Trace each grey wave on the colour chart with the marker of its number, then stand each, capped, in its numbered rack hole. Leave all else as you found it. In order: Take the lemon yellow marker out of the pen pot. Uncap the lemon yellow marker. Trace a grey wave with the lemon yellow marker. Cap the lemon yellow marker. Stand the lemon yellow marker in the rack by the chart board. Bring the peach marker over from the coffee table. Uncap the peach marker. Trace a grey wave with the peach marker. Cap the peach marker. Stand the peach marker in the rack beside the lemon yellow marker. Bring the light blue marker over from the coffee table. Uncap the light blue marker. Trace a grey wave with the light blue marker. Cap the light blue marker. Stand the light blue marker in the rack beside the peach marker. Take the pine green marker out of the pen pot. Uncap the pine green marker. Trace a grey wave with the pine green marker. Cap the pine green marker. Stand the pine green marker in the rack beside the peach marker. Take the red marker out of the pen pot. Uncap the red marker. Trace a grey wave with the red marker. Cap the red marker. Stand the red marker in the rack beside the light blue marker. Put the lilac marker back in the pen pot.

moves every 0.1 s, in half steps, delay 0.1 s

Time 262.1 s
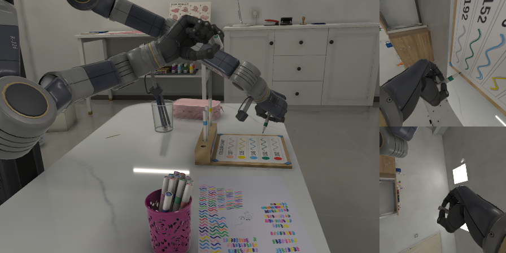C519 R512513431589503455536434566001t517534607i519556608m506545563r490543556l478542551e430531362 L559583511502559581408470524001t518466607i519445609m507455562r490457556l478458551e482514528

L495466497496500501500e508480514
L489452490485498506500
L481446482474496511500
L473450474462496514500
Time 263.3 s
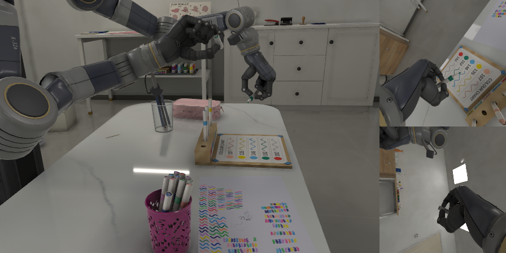C519 R512513432589503455536434566001t517534607i519556608m506545563r490543556l478542551e431532363 L541560492474596513414471542001t518466607i519445609m507455562r490457556l478458551e475513547

R502504532 L464470466451494519500e476526510
R502506541 L462470466451496519500
R504506547 L462468466449496519500
R504506547 L462470466449494519500
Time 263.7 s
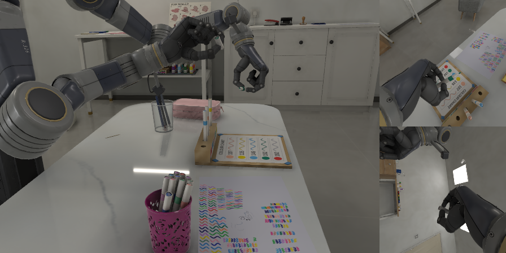C519 R513515440589503455536434566001t517534607i519556608m506545563r490543556l478542551e434534369 L533553482461589476416477549001t518466607i519445609m507455562r490457556l478458551e469520550

R506506546 L462472466451494519500
R505508544 L462474464451496519500
R505508542 L464474464451496519500
R504514538 L467472467459496517500e470534487
